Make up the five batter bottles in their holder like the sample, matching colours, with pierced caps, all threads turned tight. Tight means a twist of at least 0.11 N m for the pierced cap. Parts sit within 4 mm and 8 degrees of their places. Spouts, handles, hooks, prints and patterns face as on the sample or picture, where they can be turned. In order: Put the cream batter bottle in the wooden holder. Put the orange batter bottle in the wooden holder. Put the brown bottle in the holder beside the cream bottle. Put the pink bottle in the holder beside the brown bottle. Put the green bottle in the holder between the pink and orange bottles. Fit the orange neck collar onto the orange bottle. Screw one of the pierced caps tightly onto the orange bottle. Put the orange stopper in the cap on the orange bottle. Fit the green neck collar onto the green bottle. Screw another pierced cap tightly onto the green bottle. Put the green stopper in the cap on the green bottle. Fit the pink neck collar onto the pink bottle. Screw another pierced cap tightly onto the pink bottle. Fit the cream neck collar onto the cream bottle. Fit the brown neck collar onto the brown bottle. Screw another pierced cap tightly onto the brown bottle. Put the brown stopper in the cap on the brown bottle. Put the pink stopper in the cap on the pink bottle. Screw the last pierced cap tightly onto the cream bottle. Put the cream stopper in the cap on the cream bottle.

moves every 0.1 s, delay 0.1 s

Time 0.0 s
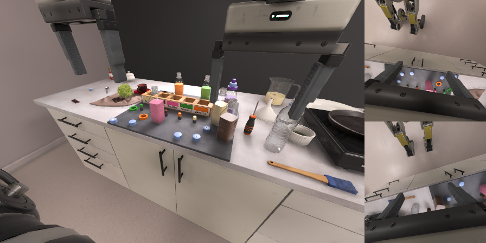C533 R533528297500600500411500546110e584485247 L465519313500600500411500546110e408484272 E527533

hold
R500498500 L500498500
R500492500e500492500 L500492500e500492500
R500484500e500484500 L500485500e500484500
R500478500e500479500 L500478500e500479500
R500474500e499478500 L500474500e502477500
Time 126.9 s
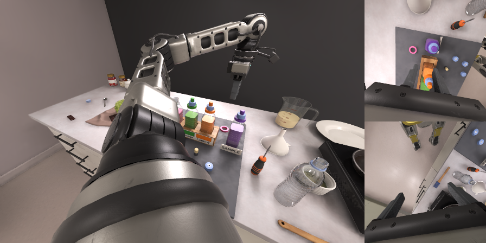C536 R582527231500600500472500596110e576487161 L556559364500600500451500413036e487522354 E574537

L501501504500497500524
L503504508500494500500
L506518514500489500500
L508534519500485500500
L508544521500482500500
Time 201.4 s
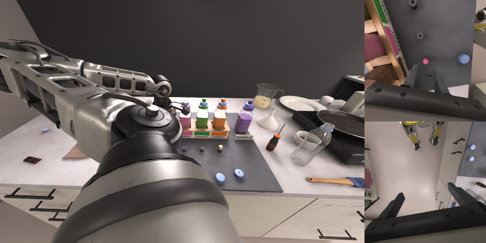C536 R582527231500600500472500596110e576487161 L488601346499600500458499409036e427522316 E574537

L500517499500494500500
L500508500
L500503500500499500500
hold
hold
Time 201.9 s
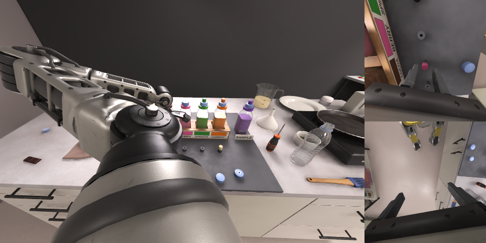C536 R582527231500600500472500596110e576487161 L488606346499600500463499407036e428523318 E574537

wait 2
L500505501
L500511501
L500514500
L500512500
L500507500
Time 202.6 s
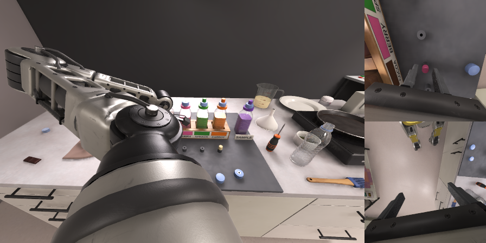C536 R582527231500600500472500596110e576487161 L488611346499600500463499407036e429524320 E574537

hold
hold
hold
L500500500500500500464
hold
hold
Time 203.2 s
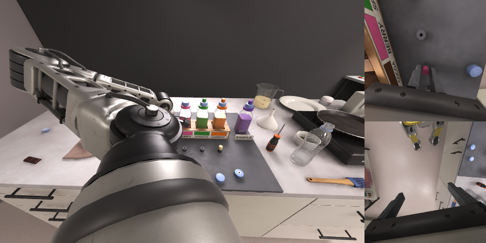C536 R582527231500600500472500596110e576487161 L488611346499600500463499407015e429524320 E574537

hold
L500496500
L500489500
L501477502500497500500e495497491
L503465504500492500500e495497490
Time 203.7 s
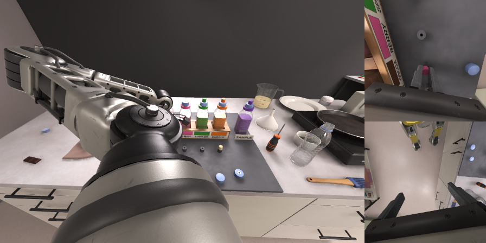C536 R582527231500600500472500596110e576487161 L488606346499600500465500406015e428523318 E574537

L507457508500487500500e498495495
L511454514500485500500e504493504
L514455520500484500500e508495512
L517457523500483500500e513496519
L519459526500483500500e517495523
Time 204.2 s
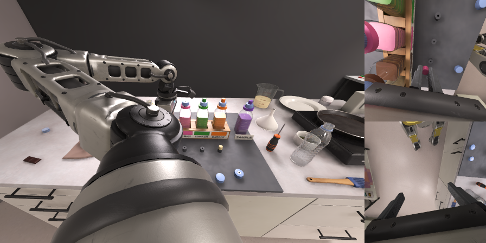C536 R582527231500600500472500596110e576487161 L494582355500600500491500400015e431520321 E574537

L520460527500483500500e520495525
L521461529500484500500
L523463530500484500500
L522471529500484500500
L520483527500486500500
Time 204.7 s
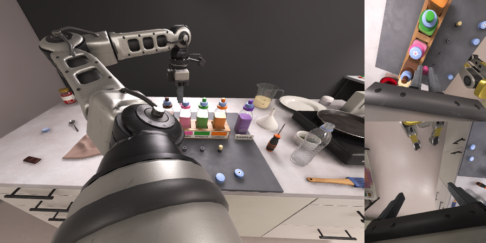C536 R582527231500600500472500596110e576487161 L505562370500600499521500402015e443517335 E574537

L515494520500490500500
L507503511500494500500
L502505504
L500504500501499500500
hold
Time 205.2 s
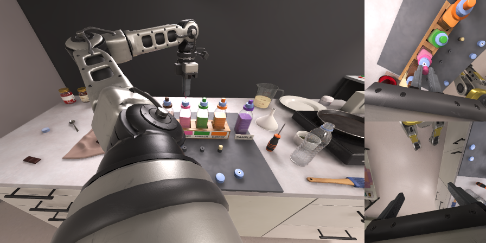C536 R582527231500600500472500596110e576487161 L509562375500600500532500405015e448518339 E574537

hold
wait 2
L500503501
L499507502
L499510502
L499510500
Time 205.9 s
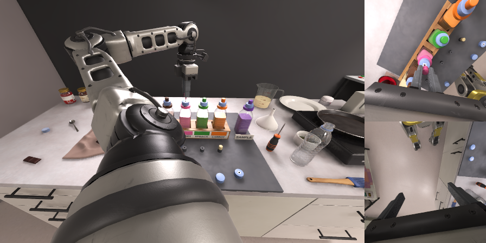C536 R582527231500600500472500596110e576487161 L509564376500600500532500405015e448518339 E574537

L500510500
L500512500
L500514500
L500513500
L500509500
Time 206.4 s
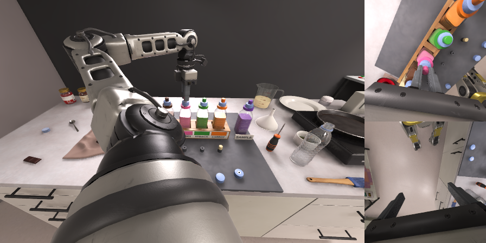C536 R582527231500600500472500596110e576487161 L509569376500600500532500405015e447518338 E574537

hold
hold
L500508500
L500509500
L500508500
L500505500
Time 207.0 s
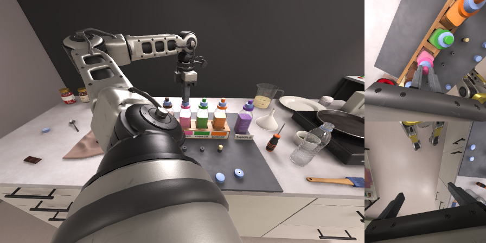C536 R582527231500600500472500596110e577487161 L509569376500600501532500405015e447518339 E574537

L500501500
L500499500
hold
L500501500
hold
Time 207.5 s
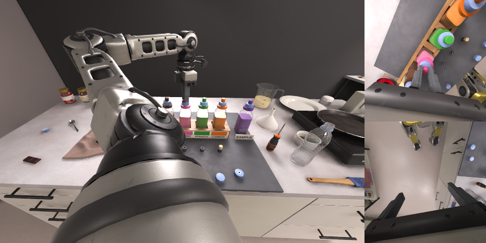C536 R582527231500600500472500596110e576487161 L509569376500600500532500405015e448518338 E574537

hold
hold
L500501500500500500535
hold
hold
hold
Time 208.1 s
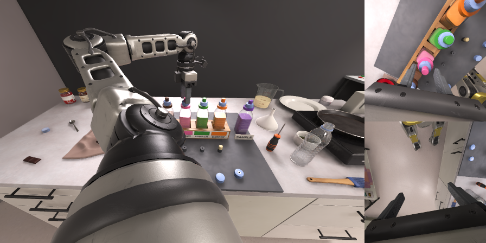C536 R582527231500600500472500596110e576487161 L509569376500600500532500405050e447518338 E574537

L500496500500499500500
L501488499500497500500e501503502
L506483493500494500500
L515481482500489500500
L524489471499484500500
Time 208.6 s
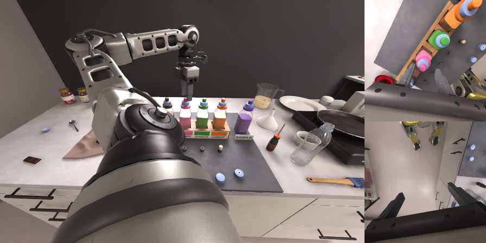C536 R582527231500600500472500596110e577487161 L512563372500600500541500409050e449519339 E574537

L529502464499482500500
L531513462500482500500
L531519462500481500500
L531522462500481500500
L531523463500481500500
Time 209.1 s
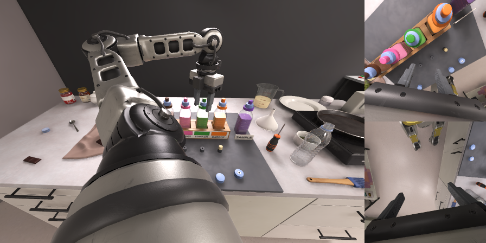C536 R582527231500600500472500596110e577487161 L528569352500600500569500427050e457520345 E574537

L531522463499481499500
L530522463499481499500
L530523464500481500500
L530524464500481500500
L529526464500481500500
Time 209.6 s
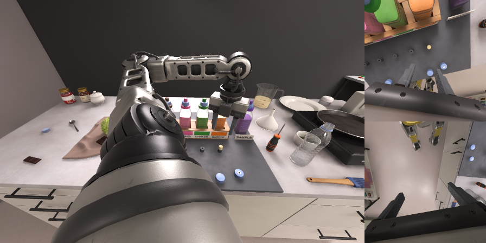C536 R582527231500600500472500596110e576487161 L544582332500600500589500455050e477537354 E574537

L527529466500481500500e545541503
L525534469500481500500e539533499
L522538473500481499500e531531495
L517540480500482499500e520528494
L510538487500484500500
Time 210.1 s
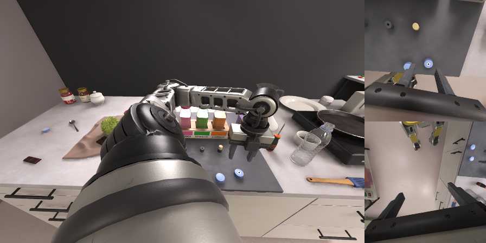C536 R582527231500600500472500596110e576487161 L557600317500600500599500488050e495556354 E574537

L505530493500488500500
L502519497500493500500
L501509500
hold
L500500500
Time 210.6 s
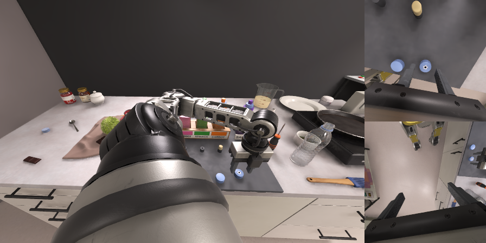C536 R582527231500600500472500596110e576487161 L558610315500600500600500500050e497560352 E574537

hold
hold
L500500500
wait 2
L500506501
L500512501
L499514501
L500512500
